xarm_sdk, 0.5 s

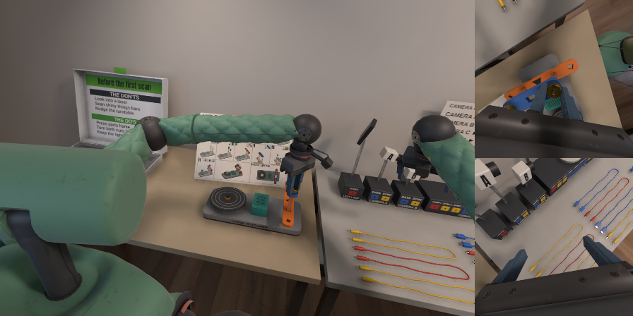R 653 -711 255, 32 -35 -88, -53 -84 14, 110. L 598 -329 185, 0 0 -100, -77 64 0, 27. Base. Camera -105 -267 679, 85 16 -50, 21 -98 6
right.set_servo_cartesian([652.7, -710.7, 254.6, 171.0, -27.0, -28.1])
right.set_gripper_position(850)
left.set_servo_cartesian([598.3, -329.3, 185.0, 180.0, 0.1, -130.1])
left.set_gripper_position(206)
base.move(0.0, 0.0, 0.0)

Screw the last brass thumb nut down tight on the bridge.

right.set_servo_cartesian([652.9, -710.9, 254.4, 171.0, -27.0, -28.0])
left.set_servo_cartesian([597.6, -328.7, 184.3, 179.8, -0.4, -192.2])
left.set_gripper_position(148)
